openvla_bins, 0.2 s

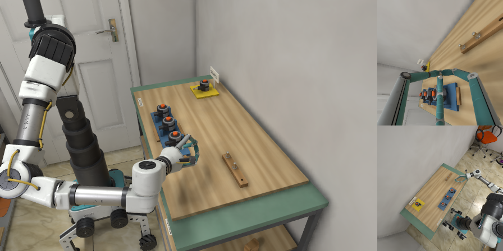R 18 69 995, 45 -24 86, -25 89 38, 6, tips 0 -9 199, 9 5 199, -7 4 199. Base. Camera 782, -3 -81 -59

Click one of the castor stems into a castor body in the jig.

94 122 144 136 165 132 3 128 128 128 128 128 128 128 128 128 128 128 128
